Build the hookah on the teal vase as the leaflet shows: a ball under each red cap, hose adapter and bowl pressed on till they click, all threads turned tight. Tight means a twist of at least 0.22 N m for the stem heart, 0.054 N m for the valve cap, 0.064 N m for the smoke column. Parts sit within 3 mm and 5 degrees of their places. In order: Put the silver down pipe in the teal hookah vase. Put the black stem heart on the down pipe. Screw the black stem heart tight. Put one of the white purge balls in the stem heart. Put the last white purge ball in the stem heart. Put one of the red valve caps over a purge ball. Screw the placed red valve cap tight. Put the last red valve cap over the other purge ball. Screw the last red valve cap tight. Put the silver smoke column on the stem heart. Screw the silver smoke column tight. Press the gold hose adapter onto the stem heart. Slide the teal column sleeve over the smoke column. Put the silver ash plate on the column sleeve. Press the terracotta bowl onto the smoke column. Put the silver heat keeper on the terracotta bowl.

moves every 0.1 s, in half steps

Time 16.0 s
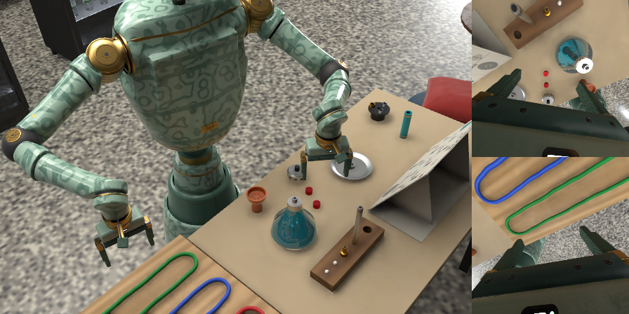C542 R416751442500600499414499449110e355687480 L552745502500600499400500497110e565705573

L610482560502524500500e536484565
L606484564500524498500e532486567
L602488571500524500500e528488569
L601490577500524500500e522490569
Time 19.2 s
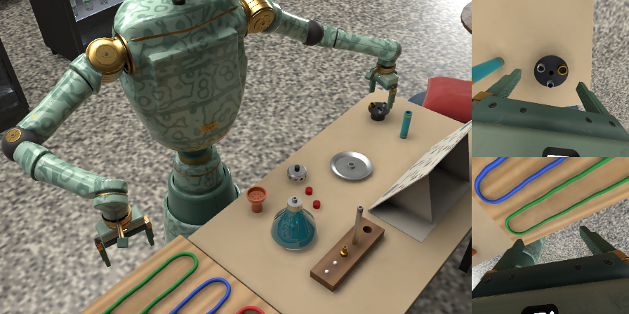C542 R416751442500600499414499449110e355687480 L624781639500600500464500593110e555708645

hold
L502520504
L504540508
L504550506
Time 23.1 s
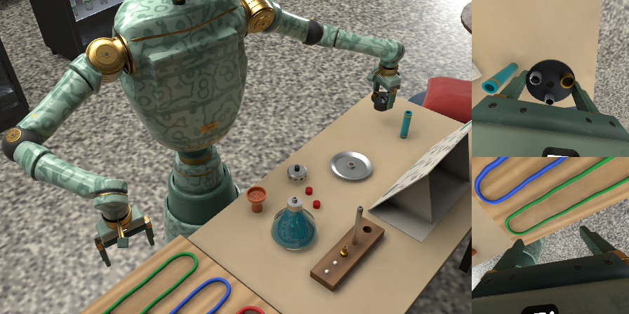C542 R416751442500600499414499449110e355687480 L624776629501600500463500593083e554708646

L477430401
L472438395
L466448391
L462454391e525484483
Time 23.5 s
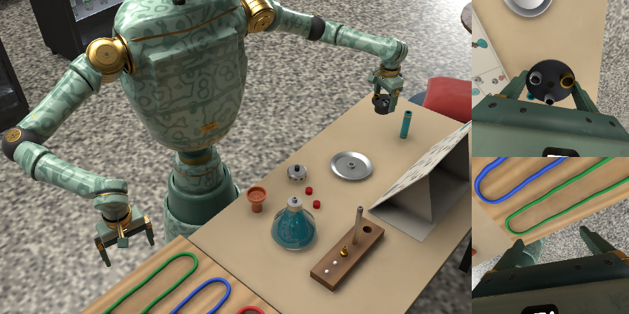C542 R416751442500600499414499449110e355687480 L617762605500600501463500593083e557704646

L458458391e529484477
L454462389
L448466390
L446468392
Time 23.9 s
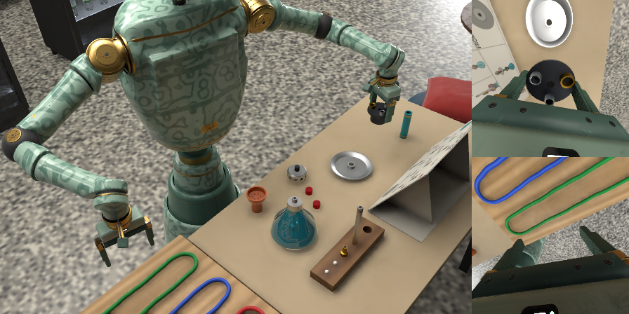C542 R416751442500600499414499449110e355687480 L608755581500600501464500593083e564699641

L444472394e532492451
L440474396e526508441
L434476396e520518433
L432478396e515522425
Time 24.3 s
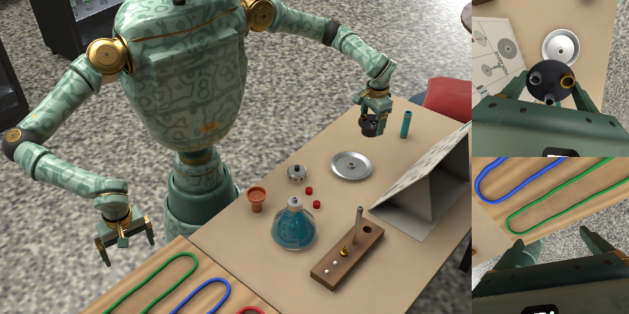C542 R416751442500600499414499449110e355687480 L595750559500600500464500593083e570700629

L431482398e511526420
L427484400500500500500e507526416
L423484405e501522412
L423486407
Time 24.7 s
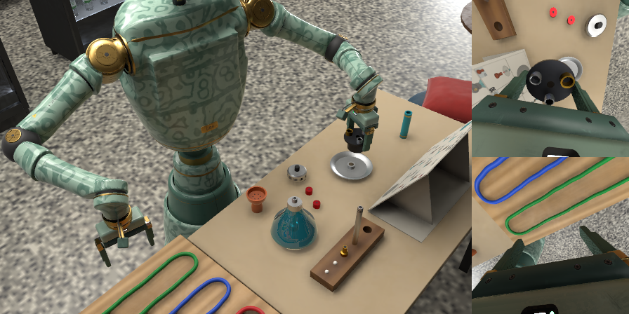C542 R416751442500600499414499449110e355687480 L579747537500600501464499593083e572705610

L419488411
L415490413
L411492415e481514409
L409494417e473514409
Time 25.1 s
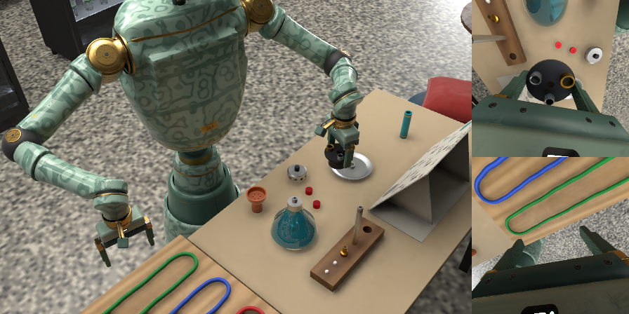C542 R416752442500600499414499449110e355687480 L560746518500600501464499593083e569708591

L405494419e467510409
L403496423
L401500427
L400500431498500500500
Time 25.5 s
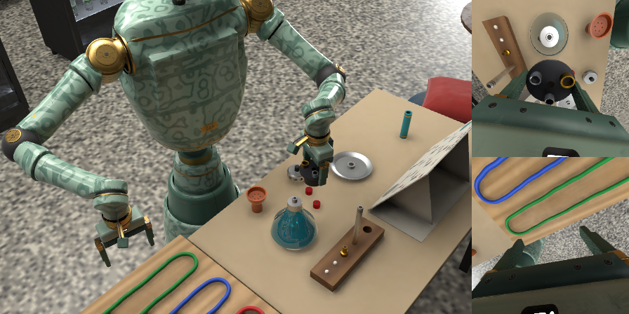C542 R416751442500600499414499449110e355687480 L542746503500600501464499593083e562709571

L398504435e441508424
L400508441e434512432
L416512457e442512450
L441512474
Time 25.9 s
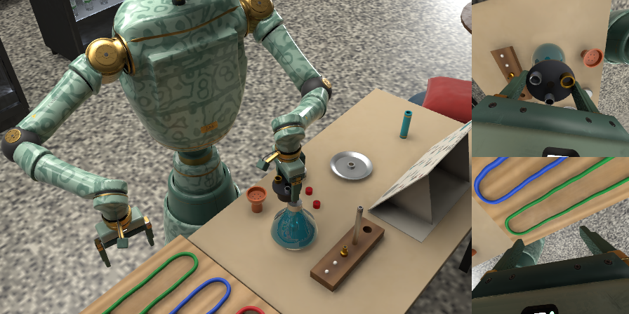C542 R416752442500600499414499449110e355687480 L520748490500600501464499593083e549710556

L470508489
hold
L498500502
hold
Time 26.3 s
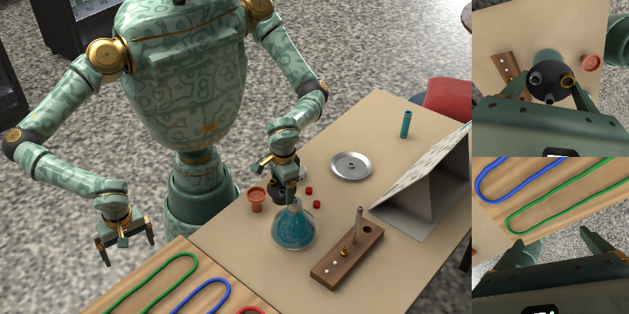C542 R416751442500600499414499449110e355687480 L518749489500600500464500593083e546711554

hold
hold
L516500507
L532502513
L539504515
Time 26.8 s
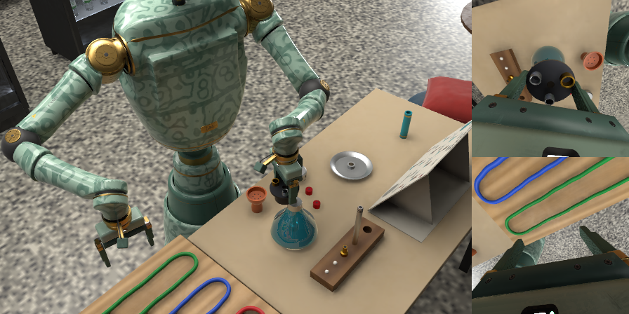C542 R416752442500600499414499449110e355687480 L520749490500600500464500593083e548712556

L537504515
L528502513
L520502509500500498500
L510506506
